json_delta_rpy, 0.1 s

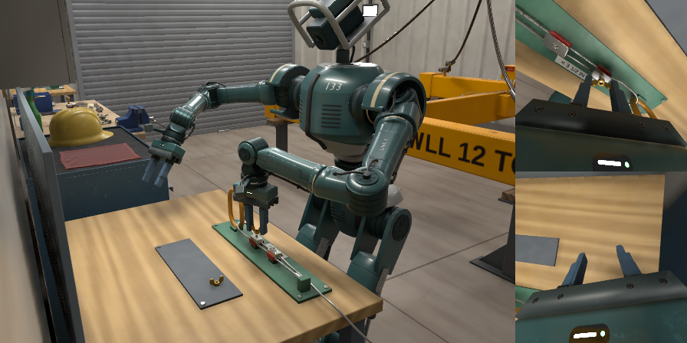R 535 -267 134, 60 13 -79, 22 -98 0, 54. L 393 71 63, -2 -1 -100, 33 -94 0, 33. Base. Camera 981 945 558, -54 -79 -31, -82 57 -2

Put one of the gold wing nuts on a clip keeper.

{"left": {"position": {"x": 0.3, "y": 0.2, "z": -1.8}, "grip": 0.00}}
